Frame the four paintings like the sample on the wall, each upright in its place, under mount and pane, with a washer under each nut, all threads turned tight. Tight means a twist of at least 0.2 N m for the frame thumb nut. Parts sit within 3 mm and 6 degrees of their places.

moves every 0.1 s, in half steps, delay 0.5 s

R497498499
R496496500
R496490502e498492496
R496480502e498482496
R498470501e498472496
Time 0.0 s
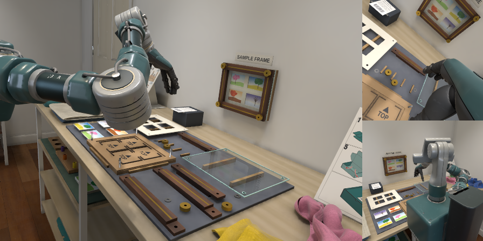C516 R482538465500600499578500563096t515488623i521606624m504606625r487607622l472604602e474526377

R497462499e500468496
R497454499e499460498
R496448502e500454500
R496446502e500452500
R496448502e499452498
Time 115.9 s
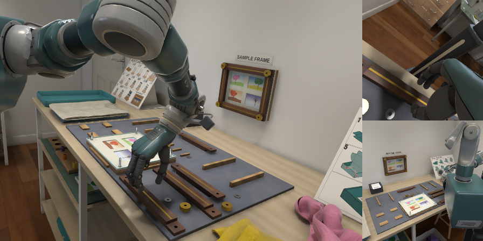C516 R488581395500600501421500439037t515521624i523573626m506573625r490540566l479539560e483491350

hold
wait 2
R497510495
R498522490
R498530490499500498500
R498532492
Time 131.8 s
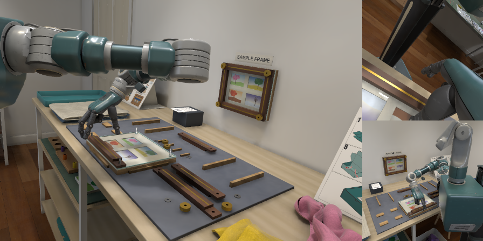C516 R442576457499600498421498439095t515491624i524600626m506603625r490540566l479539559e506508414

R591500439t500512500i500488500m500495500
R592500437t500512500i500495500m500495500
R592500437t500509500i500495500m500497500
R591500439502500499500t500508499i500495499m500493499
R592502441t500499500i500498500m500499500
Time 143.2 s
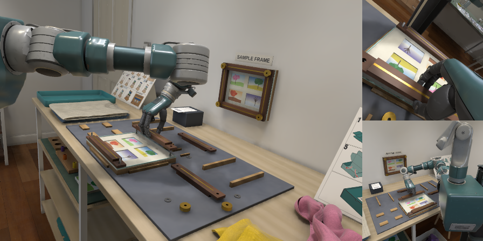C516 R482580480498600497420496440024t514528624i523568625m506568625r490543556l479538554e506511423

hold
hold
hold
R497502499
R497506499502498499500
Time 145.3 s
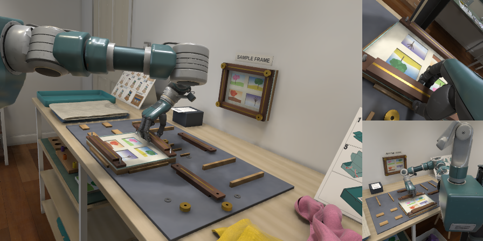C516 R482584480498600499420498440024t515528624i523568625m506568624r490543556l479538554e506511423

hold
R497496499496500497500
R496492502492500493500
R497492504492500493500
R499494503496498497500
R498500501
R498506501
R496510500
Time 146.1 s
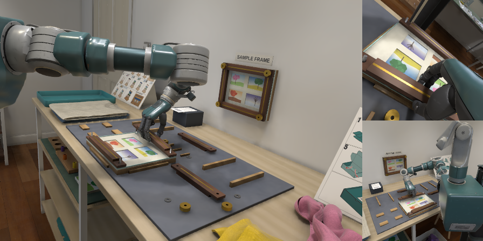C516 R482583480500600497420498440025t515528624i523568625m506568624r490543556l479538554e506511424

R497510499
R497512499
R497498499
R498496501
hold
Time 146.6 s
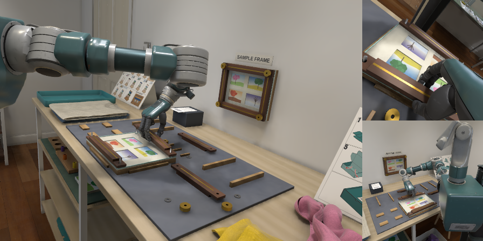C516 R483583480502600494421498439025t516528624i523568625m506568624r490543556l479538554e505512426

hold
hold
hold
hold
R497492499499502498500
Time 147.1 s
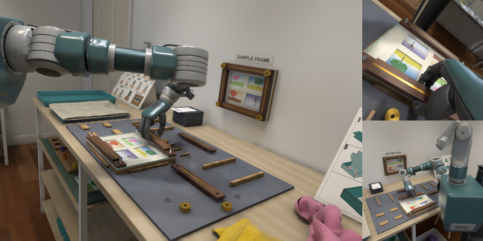C516 R483584481502600495421498439025t516528624i523568625m506568624r490543556l479538554e505512426

R496486500496500497500
R495484498496498497500
R492488497497496499500
R493492499
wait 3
R496500500497500499500
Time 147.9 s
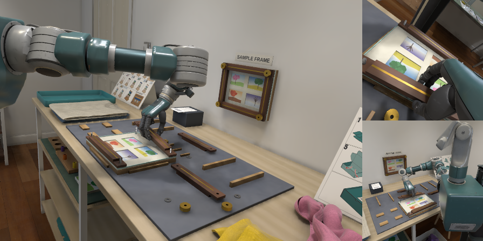C516 R482582480503600493421498439025t515528624i523568625m506568624r490543556l479538554e505513426

R494502501496500497500
hold
R493500499499498498500
hold
R493498499498498501500
R495498498498498501500
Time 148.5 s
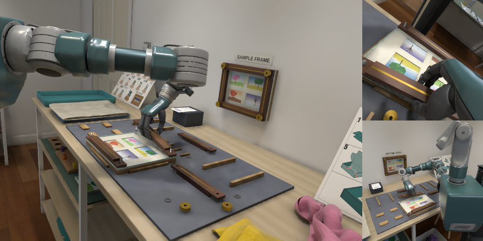C516 R482581480504600492421498438025t516528624i523568625m506568624r490543556l479538554e505513427

hold
R495500498500498500500
hold
R496500500499498498500
R497502504496500497500
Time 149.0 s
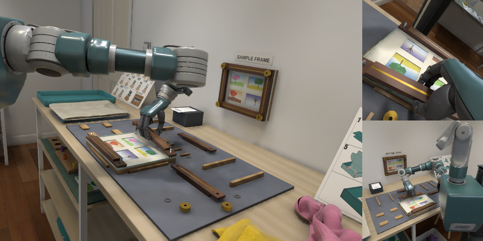C516 R482582480505599490422498438025t516528624i523568625m506568624r490543556l479538554e505513428

R499504503
R499508503497502499500
R498510501
R498510501499500498500
R498510501
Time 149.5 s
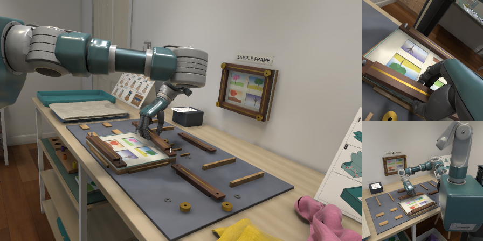C516 R481582480505599490423498436025t516528624i523568625m506568624r490543556l479538554e505513428

R498514501
R499498498
R499492498
Rm500498499l500500501
hold
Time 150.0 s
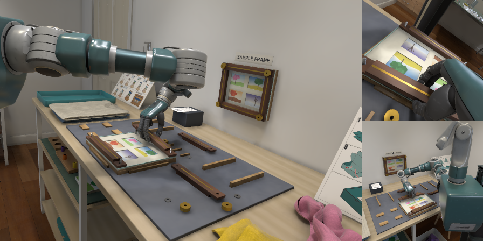C516 R482584480506599488422497437025t516528624i523568625m506568624r490543556l479538554e505514430

hold
hold
R495494498503502488500
R492492497509502476500
R492490497511500472500
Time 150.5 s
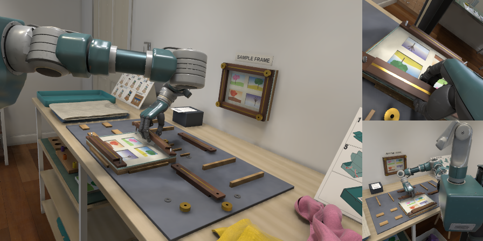C516 R482584481506599488422498437017t515532623i523568625m506561622r490543556l479538554e505514430

R494492496510500475500
R495496498506500484500
hold
R499500498
hold
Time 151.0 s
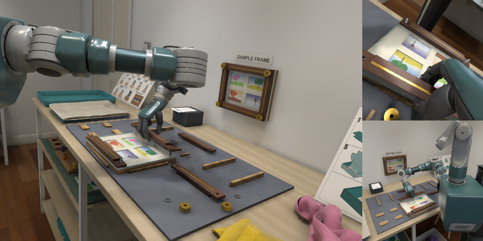C516 R482583481516598493422508438015t515533622i523566625m506560622r490543556l479538555e505513428

hold
R499502498496500497500
R497504499
R497504499496500497500
R499504498496502497500
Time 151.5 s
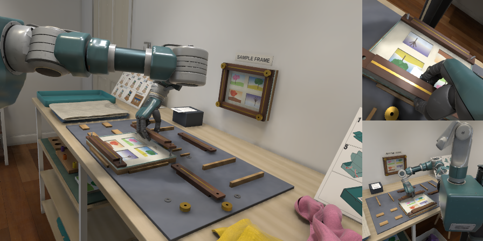C516 R481583481525597497424518438014t515534622i523566625m506560622r490543556l479538555e505512427

hold
R502502499
R503504501496502497500
R503504501496504497500
hold
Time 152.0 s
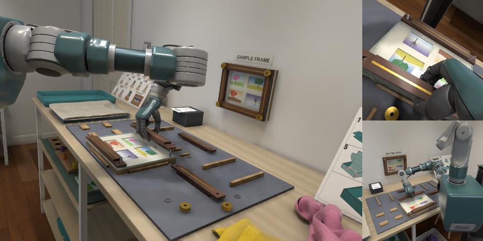C516 R481583481526597496424517438015t515534622i523566625m506560622r490543555l479538555e505513427

hold
R496500500498500496500
R496502500496498495500
R497506499
R500510500496500497500
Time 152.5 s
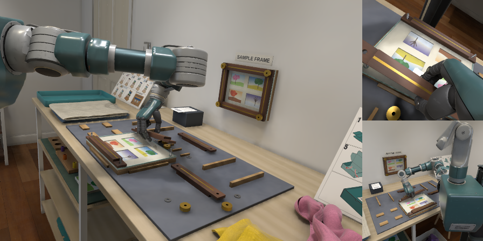C516 R482584481526596494423517439011t515536622i523565624m506560622r490543556l479538555e505513428

R500512500
R498512501
R498512501496502497500
R498498501499500498500
R500498500499500498500
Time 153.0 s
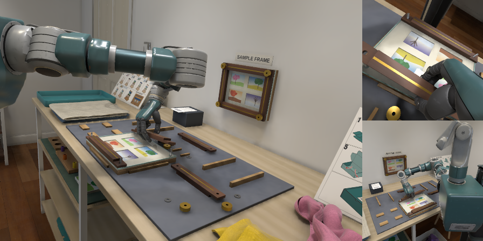C516 R482584481528596493424517438011t515536622i523565624m506560621r490543555l479538555e505514429

Ri500496499
hold
hold
R498500501i499494499
R498498501500502496500
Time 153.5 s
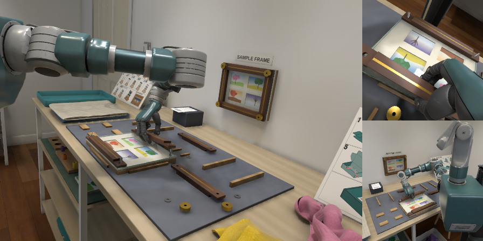C516 R482585481528596493424518438012t515535622i523565624m506560621r490543555l479538555e505514429

R496494500506500490500
R494490501514500487500
R494488501517498485500
R496490500515496486500
R496494500
hold
